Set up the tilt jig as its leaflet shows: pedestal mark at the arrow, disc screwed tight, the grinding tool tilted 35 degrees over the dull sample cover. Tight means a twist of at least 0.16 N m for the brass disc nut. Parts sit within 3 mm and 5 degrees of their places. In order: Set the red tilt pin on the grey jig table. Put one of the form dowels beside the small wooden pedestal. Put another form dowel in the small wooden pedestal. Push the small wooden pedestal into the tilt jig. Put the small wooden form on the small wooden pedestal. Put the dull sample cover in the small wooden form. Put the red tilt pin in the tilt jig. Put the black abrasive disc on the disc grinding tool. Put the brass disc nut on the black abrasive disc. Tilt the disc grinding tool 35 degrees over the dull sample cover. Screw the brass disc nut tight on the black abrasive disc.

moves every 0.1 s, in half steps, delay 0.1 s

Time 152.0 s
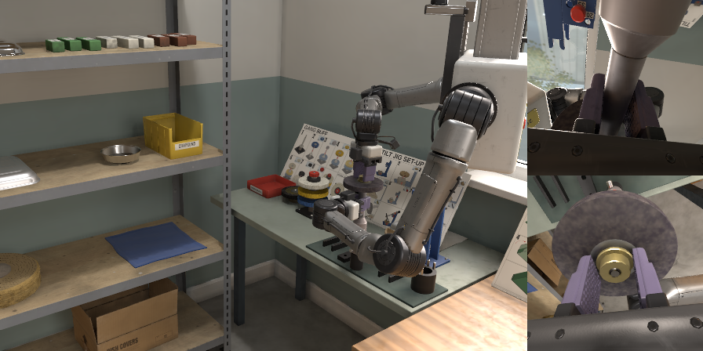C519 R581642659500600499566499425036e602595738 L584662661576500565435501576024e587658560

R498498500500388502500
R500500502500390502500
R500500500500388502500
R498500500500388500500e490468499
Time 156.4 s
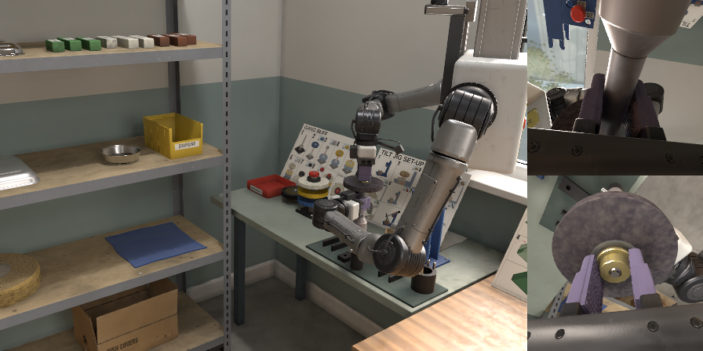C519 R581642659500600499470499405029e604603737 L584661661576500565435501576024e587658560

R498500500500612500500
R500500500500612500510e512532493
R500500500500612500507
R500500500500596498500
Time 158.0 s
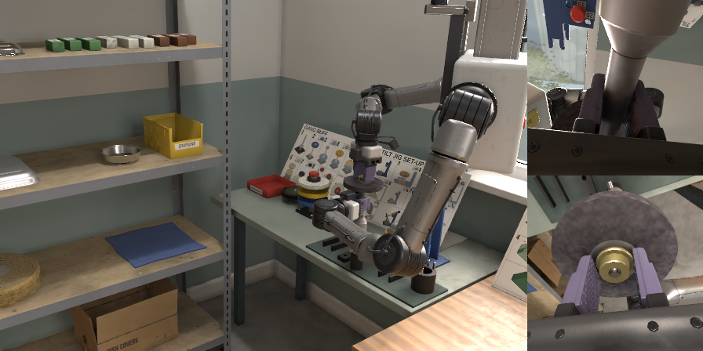C519 R580643659500600499566499425036e602595738 L584662661576500565435501576024e587658560

R500500500500390500500
R498498500500388502500e490466503
R500500500500388502500
R500498502500390502500
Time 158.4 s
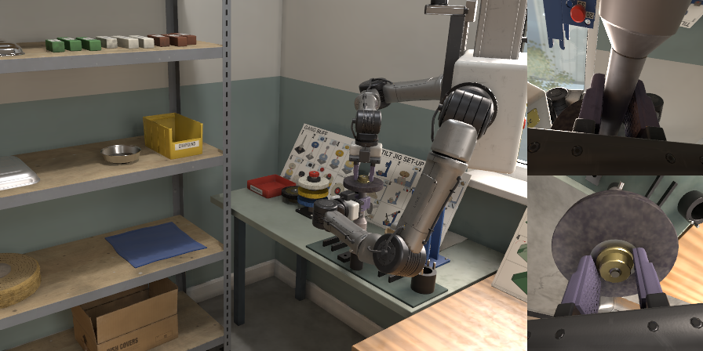C519 R580643659500600499600500496036e599588738 L584662661576500565435501576024e587658560

R500500502500390500500
R500500502500390500500
R498498500500390500500
R498500500500396500500
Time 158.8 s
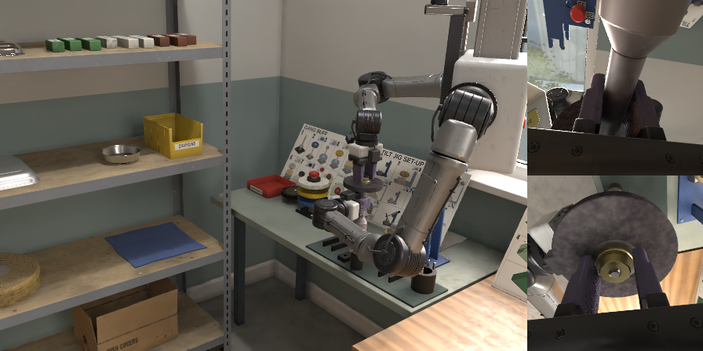C519 R581642659500600499573500569036e598583738 L584662661576500565435501576024e587658560

R498500500500412502500
R500500500498430502500
R500498500498440500500e496478498
R500498502500440500500
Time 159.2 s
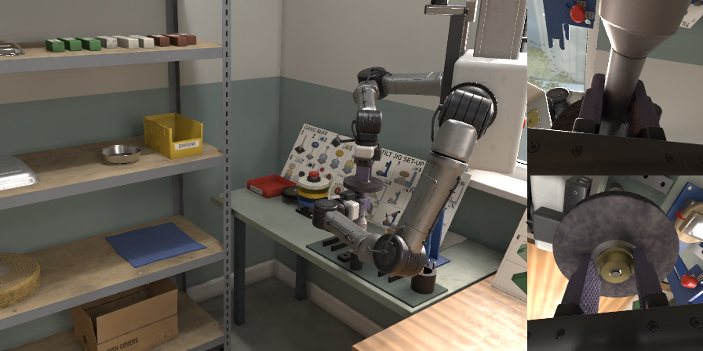C519 R581642659500600499525501597036e597579738 L584662661576500565435501576024e587658560

R498500502500422502500
R498500500500402502500
R500500500500392500500
R498498500500390500487
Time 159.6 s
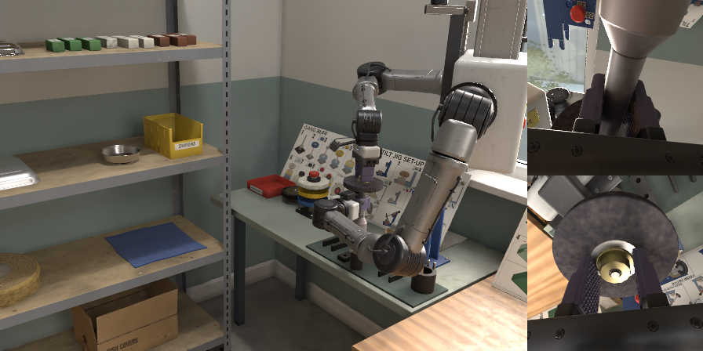C519 R581643659500600499461501592036e596575737 L584662661576500565435501576024e587658560

R498500502500388502500
R500500502500404502500
R500498500500478500500
R500500500500558498500
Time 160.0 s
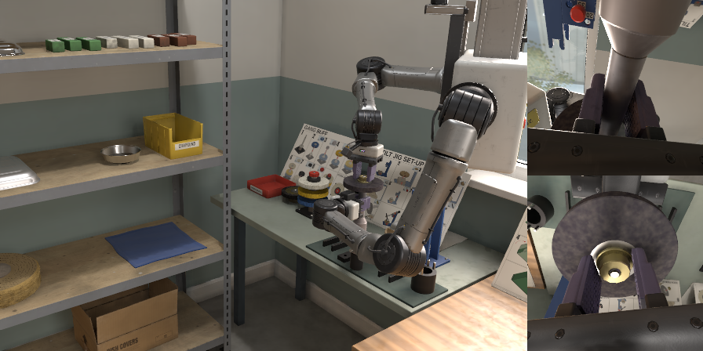C519 R581642659500600499418501558029e595572736 L584662661576500565435501576024e587658560

R498500500500600500500
R498500500500610500500
R498500500500610498500e504518504
R498500500500610498500
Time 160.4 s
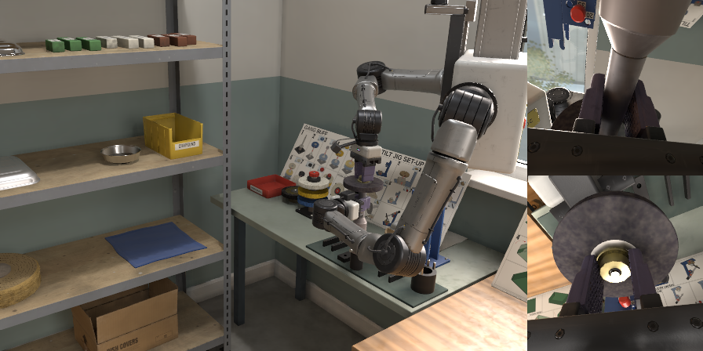C519 R581643659500600499480501598029e596576737 L584662661576500565435501576024e587658560

R500500500500610500500
R500500500500610500500
R500500500500608500500
R498500500500608498500
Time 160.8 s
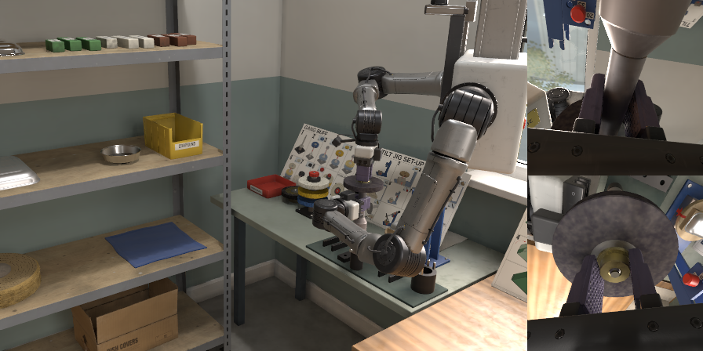C519 R581643659500600499555501583029e598582738 L584662661576500564436501576024e587658560

R498500500500610498500
R498500500500610500500
R498500500500610500500
R498500500500602500500e506518504
